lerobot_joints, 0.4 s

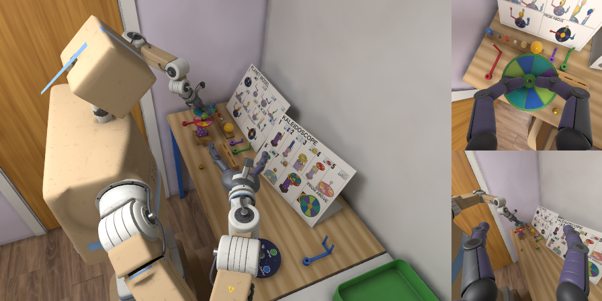R joints 27 62 -4 143 -39 11 -165, 325 -124 532, 33 94 -7, 92 -34 -21, 126, tips 0 -74 146, 0 74 147. L joints 94 71 -111 121 -66 -42 -109, 401 472 228, 49 29 -82, 46 -89 -4, 16, tips 0 21 130, 0 -11 131. Torso joints 616. Base. Camera 85 -648 1098, 26 67 -70, 94 -34 2
{"right_j1.pos": 26.8, "right_j2.pos": 61.6, "right_j3.pos": -3.5, "right_j4.pos": 143.0, "right_j5.pos": -38.8, "right_j6.pos": 11.4, "right_j7.pos": -165.5, "right_grip.pos": 100, "right_thumb_x.pos": 0.0, "right_thumb_y.pos": -74.4, "right_thumb_z.pos": 146.1, "right_index_x.pos": 0.0, "right_index_y.pos": 73.6, "right_index_z.pos": 146.7, "left_j1.pos": 94.1, "left_j2.pos": 71.0, "left_j3.pos": -110.7, "left_j4.pos": 120.9, "left_j5.pos": -66.3, "left_j6.pos": -41.6, "left_j7.pos": -108.5, "left_grip.pos": 12, "left_thumb_x.pos": 0.0, "left_thumb_y.pos": 20.7, "left_thumb_z.pos": 130.1, "left_index_x.pos": 0.0, "left_index_y.pos": -11.4, "left_index_z.pos": 131.2, "t1.pos": 616.1, "forward.pos": 0.0, "left.pos": 0.0, "turn_left.pos": 0.0}

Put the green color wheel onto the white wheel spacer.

{"right_j1.pos": 26.8, "right_j2.pos": 61.6, "right_j3.pos": -3.5, "right_j4.pos": 143.0, "right_j5.pos": -38.8, "right_j6.pos": 11.4, "right_j7.pos": -165.5, "right_grip.pos": 100, "right_thumb_x.pos": 0.0, "right_thumb_y.pos": -74.4, "right_thumb_z.pos": 146.1, "right_index_x.pos": 0.0, "right_index_y.pos": 73.6, "right_index_z.pos": 146.8, "left_j1.pos": 92.7, "left_j2.pos": 72.1, "left_j3.pos": -111.1, "left_j4.pos": 119.8, "left_j5.pos": -63.3, "left_j6.pos": -42.8, "left_j7.pos": -111.5, "left_grip.pos": 1, "left_thumb_x.pos": 0.0, "left_thumb_y.pos": 14.4, "left_thumb_z.pos": 127.7, "left_index_x.pos": 0.0, "left_index_y.pos": 1.4, "left_index_z.pos": 123.2, "t1.pos": 616.1, "forward.pos": 0.0, "left.pos": 0.0, "turn_left.pos": 0.0}
